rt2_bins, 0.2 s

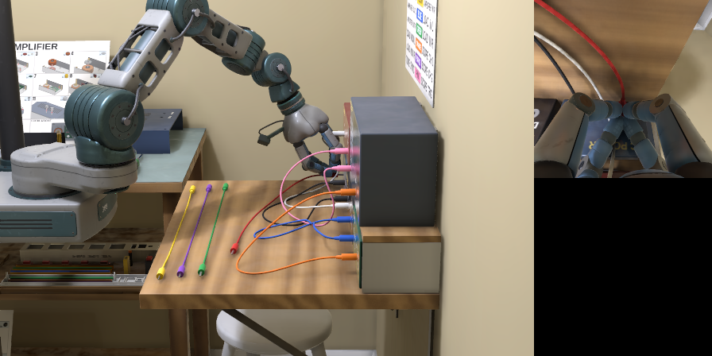R 635 243 48, 50 4 -86, 56 75 36, 6, tips 0 -15 155, 13 0 155, 0 10 153, -9 0 153. Base. Camera 567 -1697 604, -4 96 -29, 100 3 -2

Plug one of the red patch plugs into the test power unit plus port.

0 130 128 128 128 128 128 255 128 128 128 128 128 128 128 128 128 128 128 128 128 128 128
